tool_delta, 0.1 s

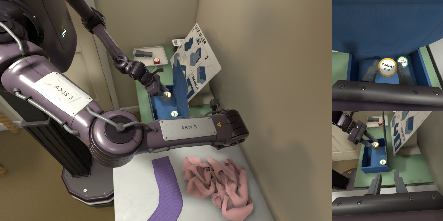R 154 615 434, -16 64 75, 98 0 20, 28. L 36 733 664, 68 74 2, 2 0 -100, 43. Base. Camera 855, 4 80 61, 100 -5 0

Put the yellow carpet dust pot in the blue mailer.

R500500500500500500500 L500499501500500500487 B500500500
